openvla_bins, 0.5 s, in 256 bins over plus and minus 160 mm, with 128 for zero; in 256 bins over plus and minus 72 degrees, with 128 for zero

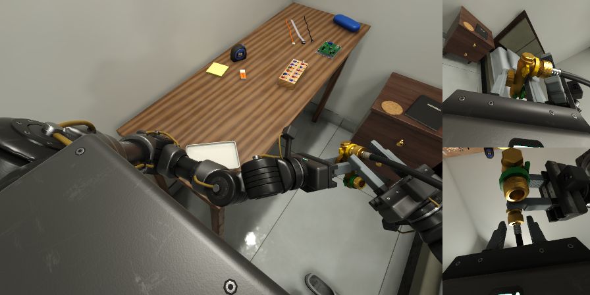R 286 13 465, -53 -74 42, -84 52 -15, 43. L 280 34 522, 96 -14 26, 28 20 -94, 36. Camera 645, 0 -59 -81

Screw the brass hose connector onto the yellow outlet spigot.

128 130 128 159 148 32 100 128 128 128 128 128 128 0
